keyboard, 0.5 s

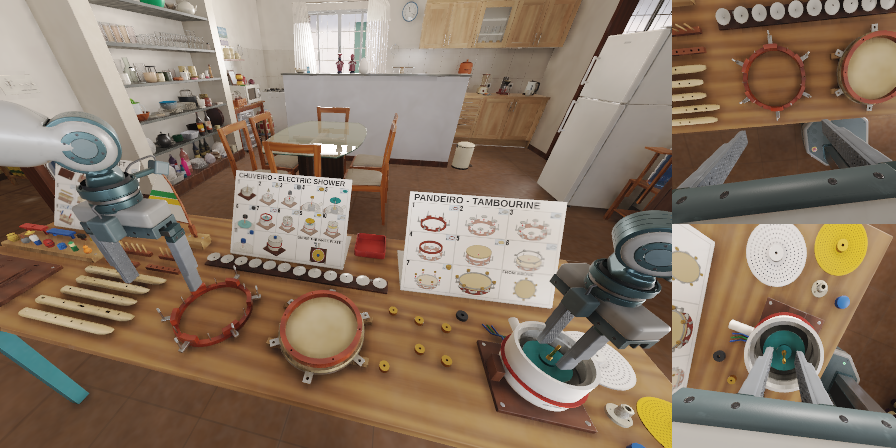R 420 455 252, 0 100 0, 3 0 -100, 38. L -338 346 331, 0 100 0, 99 0 -15, 128. Base. Camera 582, 0 55 83, 100 0 0

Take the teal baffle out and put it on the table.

R> a1 f14
